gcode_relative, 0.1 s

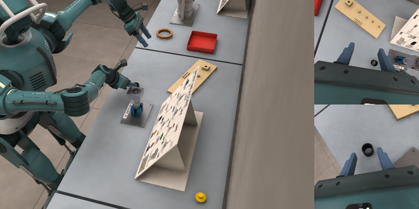R 399 224 65, 36 64 -68, 86 -50 -1, 52. L 452 339 235, 58 4 -81, 6 -100 0, 60. Base. Camera 818 -903 1092, -18 69 -70, 97 25 1

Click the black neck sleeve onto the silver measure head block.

T1 G91 G1 X2.6 Y3.0 Z-2.9
